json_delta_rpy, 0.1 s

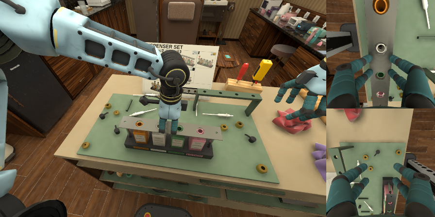R 442 -348 258, 0 0 -100, -100 -1 0, 55, tips 19 -36 131, 19 35 131, -19 35 131, -19 -35 131. L 388 21 171, 0 0 -100, 100 -1 0, 34, tips 19 25 130, 19 -25 130, -19 -25 131, -19 25 131. Base. Camera 132 9 545, 66 9 -74, 13 -99 0

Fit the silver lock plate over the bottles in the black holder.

{"right": {"grip": 0.50}, "left": {"position": {"x": 0.2, "y": -0.2, "z": -1.3}, "grip": 0.17}}
